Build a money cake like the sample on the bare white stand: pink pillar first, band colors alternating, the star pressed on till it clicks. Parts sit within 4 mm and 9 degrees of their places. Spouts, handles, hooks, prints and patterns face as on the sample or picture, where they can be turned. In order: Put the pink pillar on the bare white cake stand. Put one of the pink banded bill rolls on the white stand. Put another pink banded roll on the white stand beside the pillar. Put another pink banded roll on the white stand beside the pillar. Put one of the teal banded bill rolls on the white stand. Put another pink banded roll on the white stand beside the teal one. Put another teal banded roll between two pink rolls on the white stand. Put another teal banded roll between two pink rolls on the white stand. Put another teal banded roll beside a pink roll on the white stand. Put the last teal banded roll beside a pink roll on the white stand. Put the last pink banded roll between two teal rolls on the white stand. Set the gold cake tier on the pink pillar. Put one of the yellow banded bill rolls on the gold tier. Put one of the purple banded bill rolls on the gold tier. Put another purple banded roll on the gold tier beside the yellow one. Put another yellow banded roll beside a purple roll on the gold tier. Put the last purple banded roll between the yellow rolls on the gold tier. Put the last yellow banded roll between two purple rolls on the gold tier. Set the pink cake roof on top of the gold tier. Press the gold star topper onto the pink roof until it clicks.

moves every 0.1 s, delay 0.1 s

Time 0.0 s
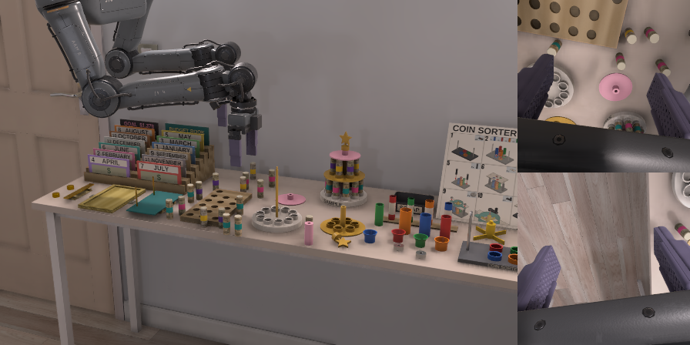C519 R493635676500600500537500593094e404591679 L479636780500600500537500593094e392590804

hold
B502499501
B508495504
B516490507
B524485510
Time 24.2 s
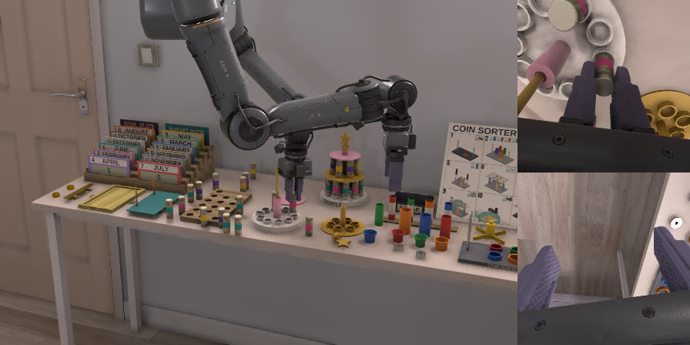C519 R583635630500600500509500600094e496591606 L529687736496600498593504537019e484574780

hold
hold
hold
hold
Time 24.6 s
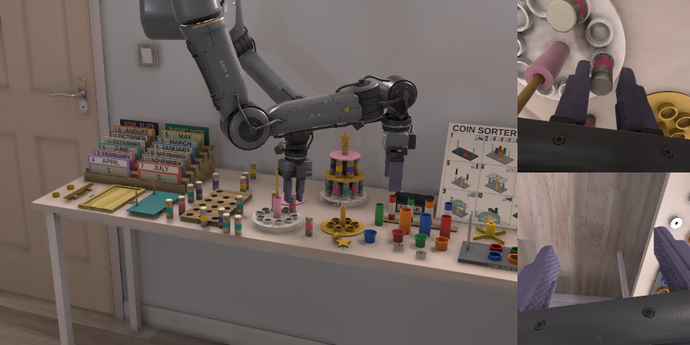C519 R583635630500600500509500600094e496591606 L529687736496600499593504537029e484574780

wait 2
L501487500
L500474503
L494469515500503500500
L486468527500506500500
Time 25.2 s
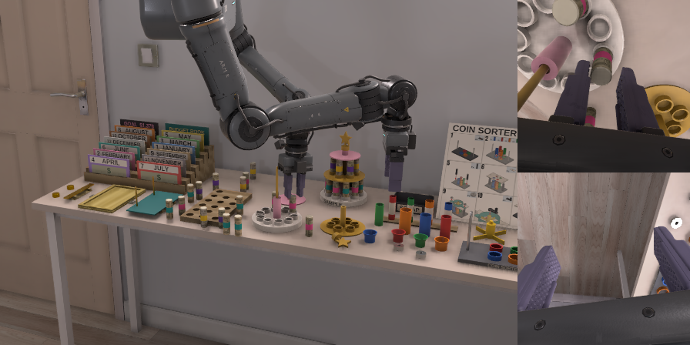C519 R583634630500600500509500600094e496591606 L529680737496600498593504536029e483569785

L482472537500507499500
L479479542500507499500
L476489544500507500500
L476497546500507499500
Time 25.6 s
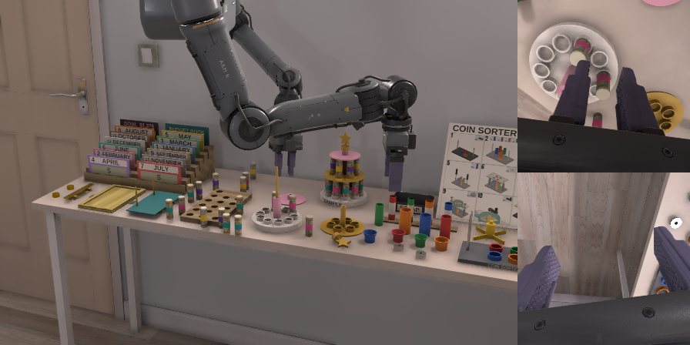C519 R583635630500600500509500600094e496591606 L520669754497600499596503526029e480550799

L476503546500508499500
L475507547500508499500
L476509547500507499500
L476510546500507499500
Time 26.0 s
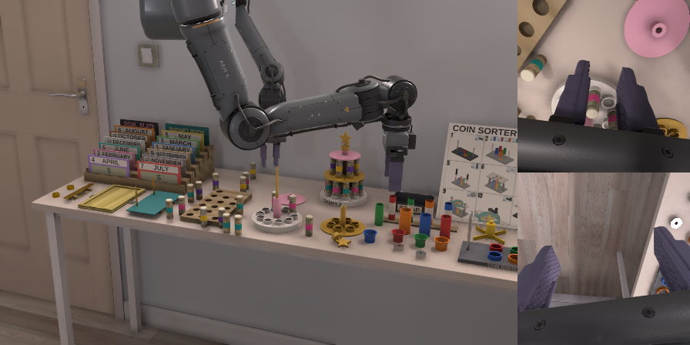C519 R583635630500600500509500600094e496591606 L509670774498600500599502515029e480536804

L476512545500507499500
L476513545501507500500
L477514543501507500500
L479517539500507499500
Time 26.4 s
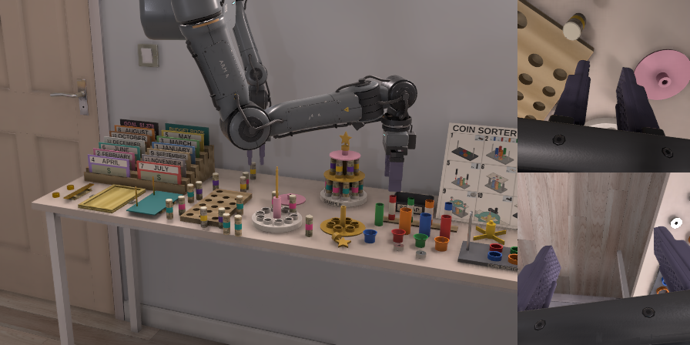C519 R583635630500600500509500600094e496591606 L498676794499600500600501504029e479534805

L483520530500506499500
L490520520500504499500
L496513509500502500500
hold
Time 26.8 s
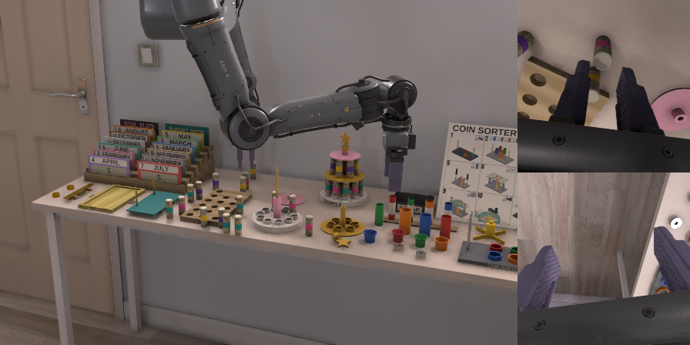C519 R583635630500600500509500600094e496591606 L491684806500600500600500496029e475541802

L500500500
hold
L500502500
L501511501
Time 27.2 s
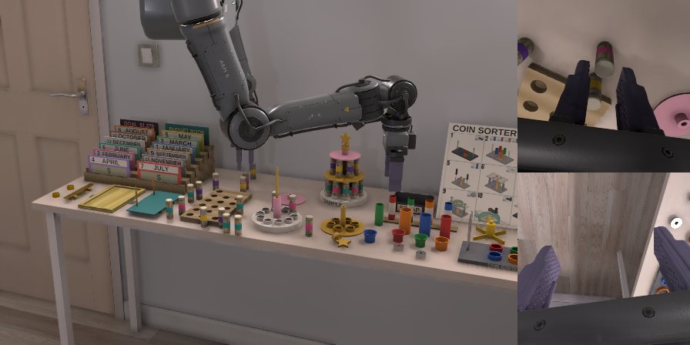C519 R583635630500600500509500600094e496591606 L491684806500600500600500495029e474541802

L501520501
L500518499
L500511499500500500488
L500506501
